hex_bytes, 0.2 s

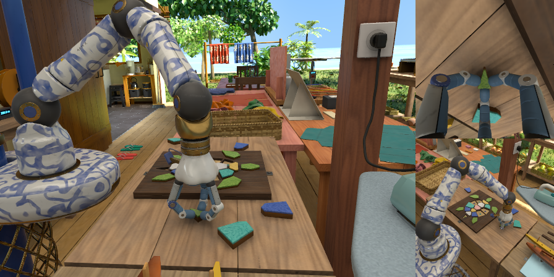R -32 340 555, 0 100 -1, 96 0 28, 15, tips 0 -16 132, 13 8 132, -12 7 132. Base. Camera 348, -1 28 96, 100 4 0

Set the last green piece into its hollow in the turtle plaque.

7FF8007C1800800800FFD800800800800800800800800800800800800
